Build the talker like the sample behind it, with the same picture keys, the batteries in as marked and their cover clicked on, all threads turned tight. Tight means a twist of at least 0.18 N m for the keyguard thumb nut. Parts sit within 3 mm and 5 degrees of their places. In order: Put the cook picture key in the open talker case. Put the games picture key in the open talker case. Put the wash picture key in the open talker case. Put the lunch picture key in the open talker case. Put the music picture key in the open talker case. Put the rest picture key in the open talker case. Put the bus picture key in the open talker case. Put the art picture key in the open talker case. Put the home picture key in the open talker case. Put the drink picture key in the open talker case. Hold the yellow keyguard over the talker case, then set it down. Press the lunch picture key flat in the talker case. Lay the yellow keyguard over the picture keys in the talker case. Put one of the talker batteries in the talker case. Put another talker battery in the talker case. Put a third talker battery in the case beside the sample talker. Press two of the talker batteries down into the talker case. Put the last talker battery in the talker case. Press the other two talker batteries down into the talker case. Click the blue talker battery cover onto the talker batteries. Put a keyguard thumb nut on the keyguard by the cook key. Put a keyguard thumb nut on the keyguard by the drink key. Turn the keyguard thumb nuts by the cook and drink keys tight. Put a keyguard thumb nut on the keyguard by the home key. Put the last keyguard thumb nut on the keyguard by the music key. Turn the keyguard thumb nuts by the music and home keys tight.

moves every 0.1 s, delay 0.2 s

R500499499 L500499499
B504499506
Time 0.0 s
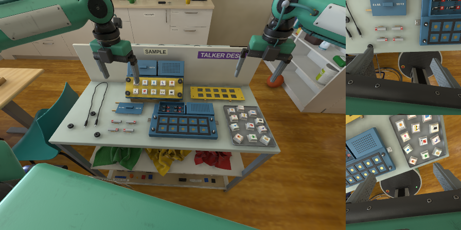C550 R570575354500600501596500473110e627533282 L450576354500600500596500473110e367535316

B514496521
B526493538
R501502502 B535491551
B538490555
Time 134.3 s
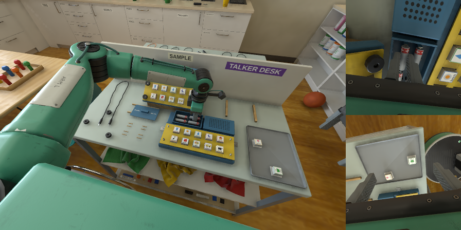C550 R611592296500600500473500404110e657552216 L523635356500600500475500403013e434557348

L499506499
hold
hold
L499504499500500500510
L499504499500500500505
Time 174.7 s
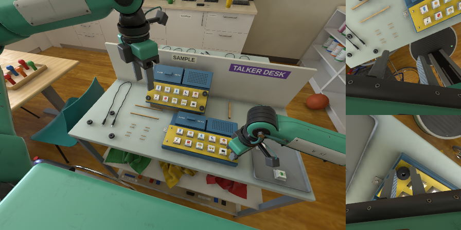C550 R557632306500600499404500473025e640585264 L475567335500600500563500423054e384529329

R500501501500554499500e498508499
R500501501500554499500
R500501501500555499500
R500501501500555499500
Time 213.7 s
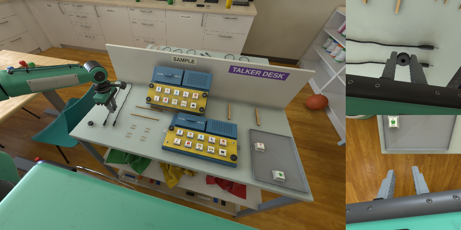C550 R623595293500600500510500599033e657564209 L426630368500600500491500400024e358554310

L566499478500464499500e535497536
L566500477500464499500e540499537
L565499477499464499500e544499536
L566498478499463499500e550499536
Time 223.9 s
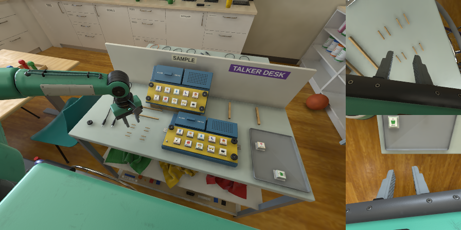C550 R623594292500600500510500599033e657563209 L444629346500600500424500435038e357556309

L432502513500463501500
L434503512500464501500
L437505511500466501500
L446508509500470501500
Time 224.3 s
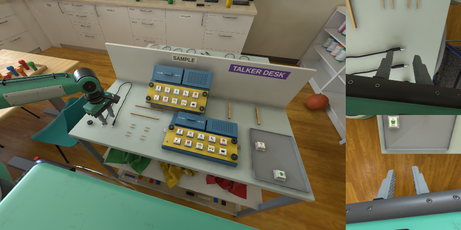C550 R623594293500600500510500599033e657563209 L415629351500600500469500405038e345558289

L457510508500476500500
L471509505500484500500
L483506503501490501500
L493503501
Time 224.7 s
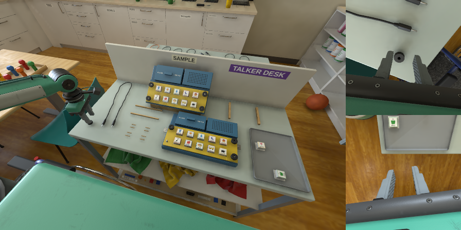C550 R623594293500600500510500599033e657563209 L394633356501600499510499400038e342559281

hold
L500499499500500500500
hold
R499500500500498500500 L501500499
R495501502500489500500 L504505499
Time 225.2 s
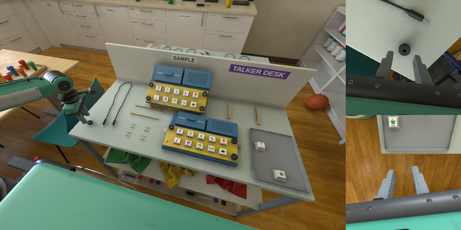C550 R623594293500600500510500599033e657563209 L391634356500600500516500401038e342559280

R490503504500479500500 L505512499
R486505506500470500500 L504516499
R484506507500464500500 L501517499
R483506507500462500500 L500511498
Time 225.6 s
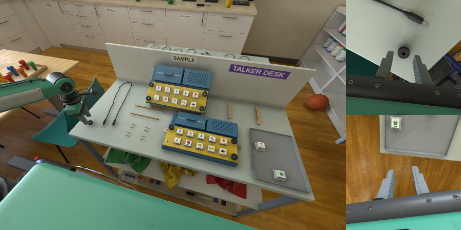C550 R620595294500600500489500599033e657565213 L392638356500600500516500401038e342559282

R483506507500462500500 L500503499500500500471
R482506507501462500500
R483506507501462501500
R483506507500461501500 L500499499
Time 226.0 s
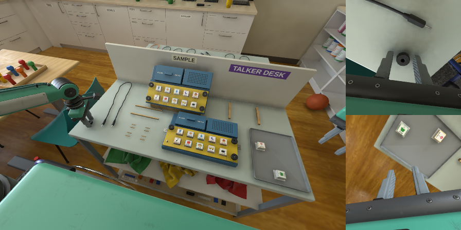C550 R613598298500600500438501579033e657569221 L392642356500600500516500401025e343559283

R483506508500461500500 L500497499
R483506508501462500500 L501484499
R483506507501462500500 L504471498500499500500
R483506507500461501500 L514467494500492500500
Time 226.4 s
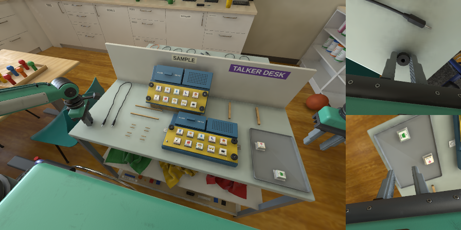C550 R606600302500600500405500533033e655572228 L392641356500600500516500401024e342559282

R483506507500461501500e496499519 L525471491500483500500
R483506508500462500500e498496517 L538482488500473500500
R483505508501462500500e496500518 L548491484500466500500
R483506508500462501500e496505517 L554497482500463500500e511495528
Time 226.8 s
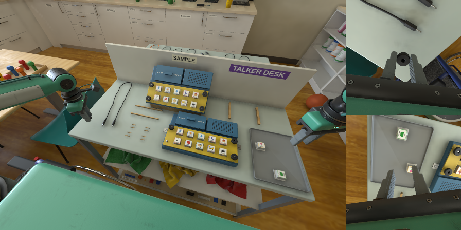C550 R598603305500600500403500477033e654573236 L400629354500600500533500405024e343559283

R484506507500462501500 L555498482499462499500e514493532
R484506507501462500500 L554498482500462499500e517495535
R483506507501461500500e494500518 L554499481500462499500e520496537
R482506508500461501500e495495518 L554498482500463499500
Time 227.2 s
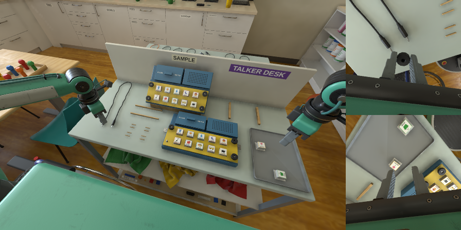C550 R591606309500600500430500428033e652575244 L422627346500600500577500436024e348557295

R483506508500462501500e494497518 L553498482499463500500
R483506507500462500500 L554499482499462500500
R484506507500462500500 L554499482500462499500
R484507507501462501500 L554499482500462499500e540499542
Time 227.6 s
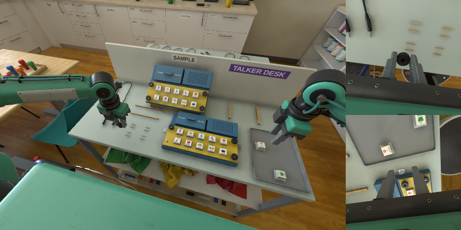C550 R584609313500600500480500402033e649574251 L445627339499600500599501485024e361555313

R484508507501462501500 L553498481500462500500e546498542
R484508506500461500500 L554498481500462500500e550500540
R484509506500461500500 L553499482500463500500e552502537
R485509507500462501500 L547499485500467499500e549502529
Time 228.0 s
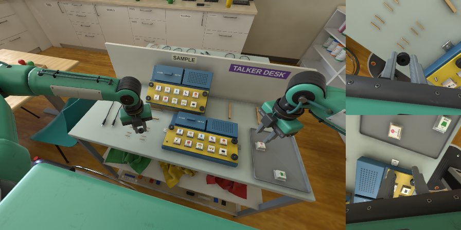C550 R577612316500600500536500407033e645576258 L468627331499600500592501539024e380555330

R486510507500462501500 L539498486500472499500
R485513505500462500500 L527500489500479500500
R485510506501462500500 L517498494500487500500
R486512505501461500500 L507500497500494499500
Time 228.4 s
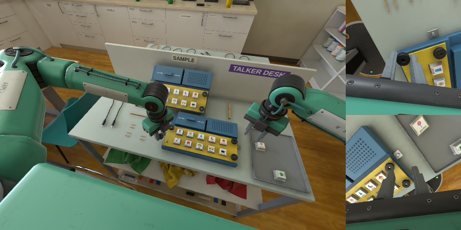C550 R570617319500600499581500441033e642578264 L486627325500600500566500575024e398556340

R487512505500462501500
R488512505500466501500 L499499499
R490510504500472500500
R493506502501480500500
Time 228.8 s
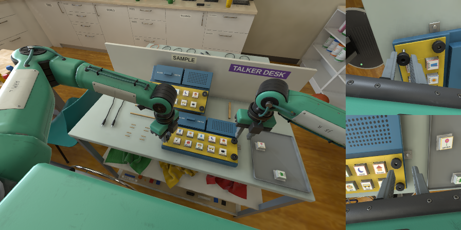C550 R565622322500600499600500492033e639580268 L489627324500600500559500580024e400556341

R496503501501488500500
R498501500500494500500
hold
hold
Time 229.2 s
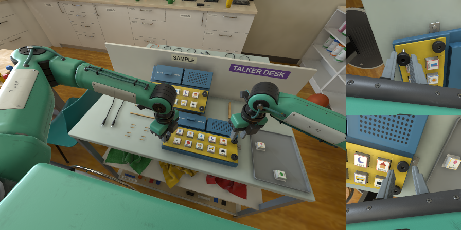C550 R562625323500600500598500519033e637581270 L489627324500600500560500580024e400556341

R499499499
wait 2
L500500499
R499499499 L501500499
hold
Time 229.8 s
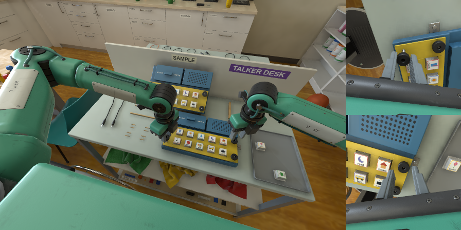C550 R562625323500600500598500519033e637581270 L489627324500600500560500580024e400556341

hold
hold
R500508498 L499506500
R501517498 L498512500
R501520498 L498513500
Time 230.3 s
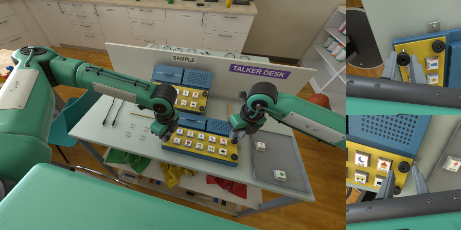C550 R562625323500600500598500519033e637581270 L490627324500600500560500580024e400557341

R500515499 L499509499
R500509499 L500505499
hold
hold
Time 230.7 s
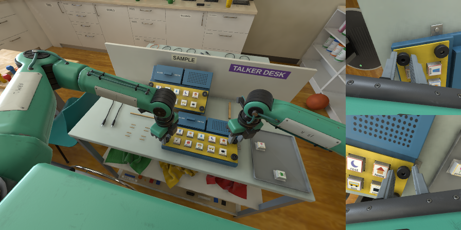C550 R562633323500600500598500519033e637584268 L489632324500600500560500580024e400560341

hold
L500500499
L500502499500504500500
L500502499500522500500
L500502499500542500500e503494502
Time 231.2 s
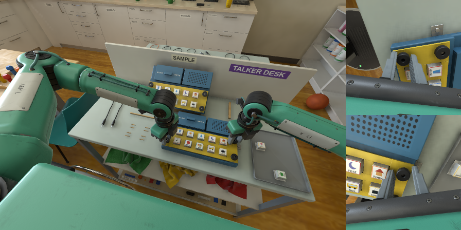C550 R562633323500600500598500519033e637584268 L489633324500600500560500580024e400560341

L500502499500552500500
L500502499500554500500
L500502499500555500500e503497501
L500502499500555500500
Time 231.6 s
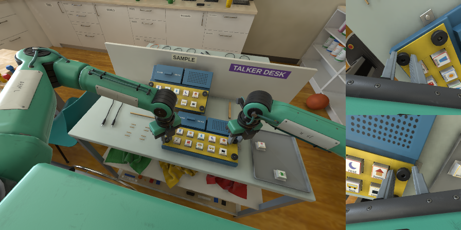C550 R562633323500600500598500519033e637584269 L489632324500600500594500533024e401557342

L500502498500554500500e504495501
Re500496501 L499502498500554500500
L499502498500555500500
L499502498500555500500
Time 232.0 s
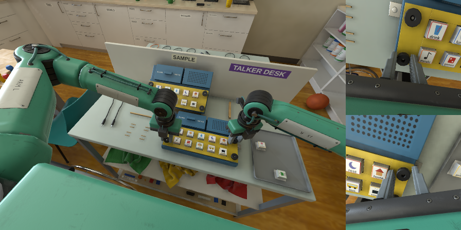C550 R562632323500600500598500519033e637583269 L490631324500600500590500456024e402553342

L499502498500555500500
L499502498500555500500e502495501
L499502498500554500500
L499502499500554500500
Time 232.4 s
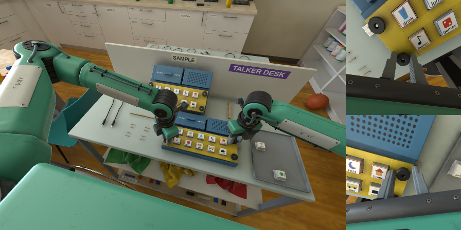C550 R562633323500600500598500519033e637583269 L490633324500600500531500405024e403552342

L499502499500554500500
L498501499500555500500e501496500
L498501499500555500500
L498501499500554500500e502496500
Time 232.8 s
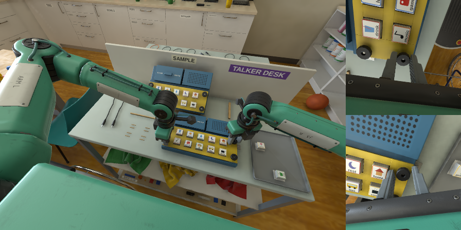C550 R562634323500600500598500519033e637584269 L490633324500600500455500411024e403551342

L498501499500554499500
L498501499500555499500e500494500
L498501500500555500500
L498501500500554500500
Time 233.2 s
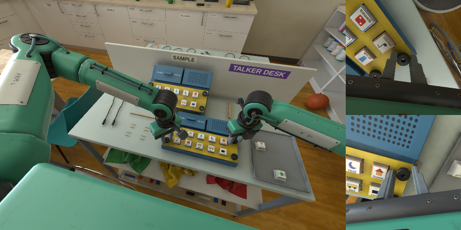C550 R562633323500600500598500519033e637583269 L490633324500600500405500470024e404548342

L498501500500554500500
L499501500500554500500e502497500
L499501500500554499500
L499501500500555499500e502496499
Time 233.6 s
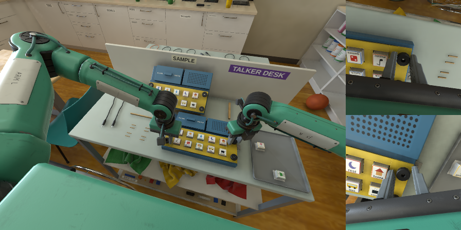C550 R562634323500600500598500519033e637584269 L489633324500600500412500547024e404547342

L499501500500555499500
L499501500500551500500
L499501500500532500500
L499501500500512500500
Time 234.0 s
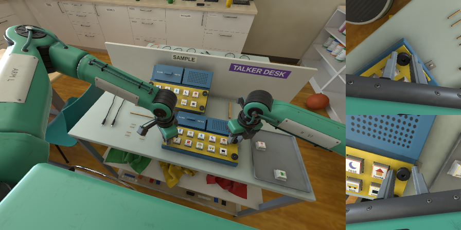C550 R562633323500600500598500519033e637583269 L489632324500600500471500596024e405544342

hold
hold
L499501499500500500510
L499501499500500500508
